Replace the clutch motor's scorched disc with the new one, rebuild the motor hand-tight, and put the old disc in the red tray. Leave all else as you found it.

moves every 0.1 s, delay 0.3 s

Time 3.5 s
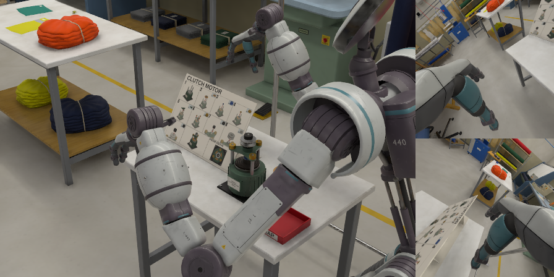C530 R536702753500600500432500574119t521486652i530630654m506630655e612735696 L438730603500600500568499427119t521513652i530370654m506370654e498749510

B474538500
B474539500
B473540500
B473540500
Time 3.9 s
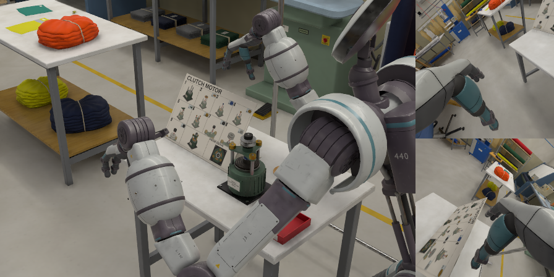C530 R531702736500600500432500574119t521486652i530630654m506630655e608735679 L433730585500600500569499427119t521513652i530370654m506370654e494749493

B472541500
B472541500
B472541500
B473541500
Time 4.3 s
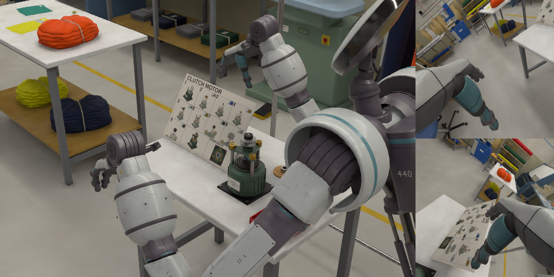C530 R527702716500600500432500574119t521486652i530630654m506630655e603735660 L429730565500600500569500427119t521513652i530370654m506370654e490749473

B473540500
B474540500
B474539501
B475538501
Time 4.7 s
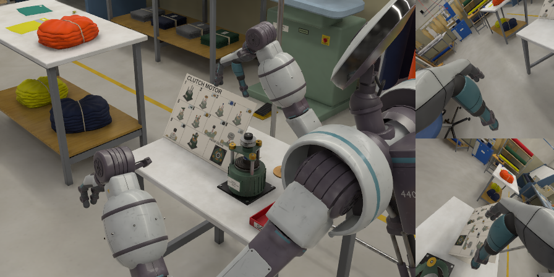C530 R522702695500600500432500574119t521486652i530630654m506630655e599735639 L424730545500600500569500427119t521513652i530370654m506370654e485749453

B475536500
B477534500
B478532500
B479531500
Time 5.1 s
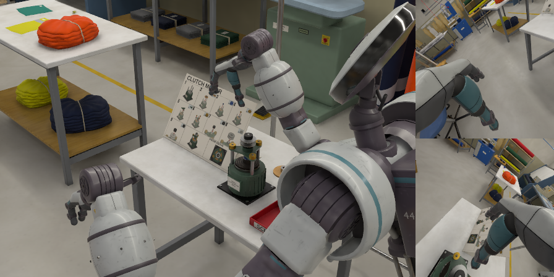C530 R517702676500600500432500574119t521486652i530630654m506630655e594735620 L419730525500600500569500427119t521513652i530370654m506370654e480749434

B481529500
B482526500
B484524500
B486521500
